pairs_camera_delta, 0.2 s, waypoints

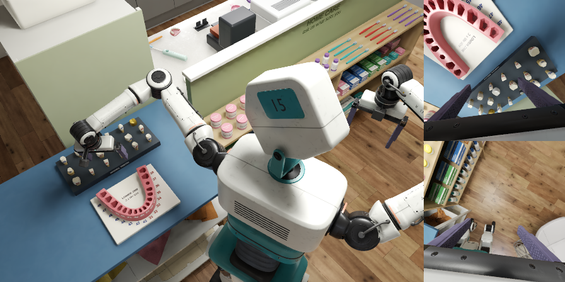R 524 -19 1180, 4 61 79, 84 41 -35, 128. L -403 61 1358, 3 34 94, -100 4 2, 128. Base. Camera 1235, -4 -61 -79

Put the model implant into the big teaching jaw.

R: position x=-1 y=+0 z=-1 | L: position x=-20 y=-15 z=+13 rotation rx=-6.0 ry=-3.3 rz=-4.9 grip=-40 | base forward=+0 left=+0 turn_left=+0.0
